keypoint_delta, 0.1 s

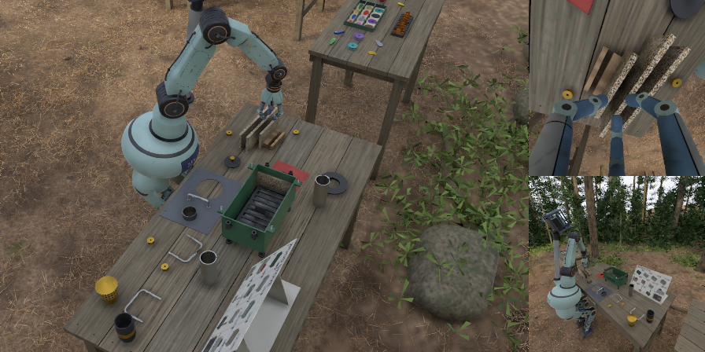R 88 1438 1782, -6 100 4, -85 -7 52, 30, tips 0 -23 147, 20 11 147, -20 11 147. Base. Camera 1575, 3 71 70, 100 -5 0

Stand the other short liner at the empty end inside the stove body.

R501524500i500500500m500500500 B500500500
